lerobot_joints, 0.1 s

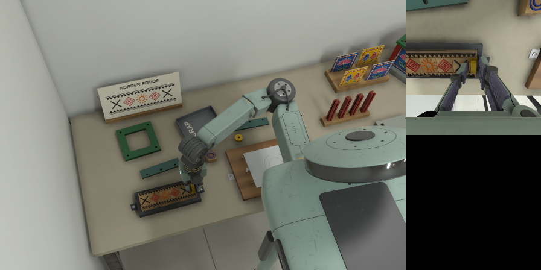R joints 8 97 -82 129 -80 92 117, 426 310 56, 0 0 -100, 8 -100 0, 24. Torso joints 617. Base. Camera -251 450 1446, 53 -13 -84, -21 -98 2
{"j1.pos": 7.9, "j2.pos": 96.6, "j3.pos": -81.8, "j4.pos": 129.0, "j5.pos": -79.9, "j6.pos": 92.2, "j7.pos": 117.1, "grip.pos": 20, "t1.pos": 617.0, "forward.pos": 0.0, "left.pos": 0.0, "turn_left.pos": 0.0}

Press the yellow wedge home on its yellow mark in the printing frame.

{"j1.pos": 8.5, "j2.pos": 98.3, "j3.pos": -78.3, "j4.pos": 128.9, "j5.pos": -77.3, "j6.pos": 93.1, "j7.pos": 117.0, "grip.pos": 36, "t1.pos": 617.1, "forward.pos": 0.0, "left.pos": 0.1, "turn_left.pos": 0.0}
